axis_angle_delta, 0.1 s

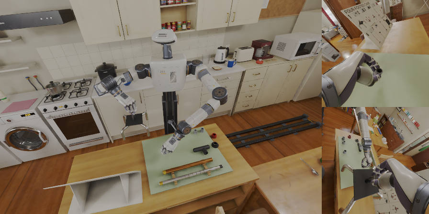R 486 -251 367, 2 3 -100, 45 89 4, 10, tips 13 37 126, 22 62 127, 3 61 127, -10 40 66, -21 39 59. L 576 -61 75, -11 -33 -94, -76 63 -13, 14, tips 15 -31 124, 24 -61 126, 6 -60 124, -10 -43 56, -22 -42 51. Base. Camera 1212 -19 927, -80 -5 -59, -1 100 -8

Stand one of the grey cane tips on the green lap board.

right position: -0.1 0.0 0.2; rotation: -0.05 -1.00 0.06 0.1; gripper: 0.0; thumb: 0.0 1.9 -0.7; index: -0.1 -1.0 -0.3; middle: 0.1 -1.0 -0.4; ring: 0.0 0.0 0.0; little: 0.0 0.0 0.0
left position: 0.0 0.2 -0.1; rotation: -0.55 0.45 0.70 10.0; gripper: 0.0; thumb: 0.1 -1.5 -0.4; index: -0.2 1.1 -0.3; middle: 0.0 0.4 -0.1; ring: 0.0 0.0 0.0; little: 0.0 0.0 0.0
base: 0.0 0.0 0.0
